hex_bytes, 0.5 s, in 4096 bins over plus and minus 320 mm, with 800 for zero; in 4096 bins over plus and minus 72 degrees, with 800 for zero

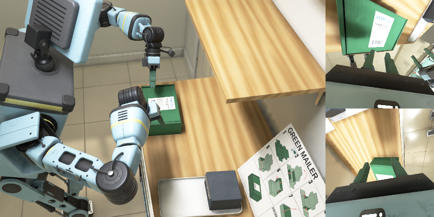R -21 1016 846, 35 92 18, -92 37 -9, 60. L -32 1033 1100, -1 83 -56, 13 -56 -82, 30. Base. Camera 1188, 1 73 68, 100 -1 0

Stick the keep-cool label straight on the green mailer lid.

8008008008008008007398387045C586B86C84973D800800800
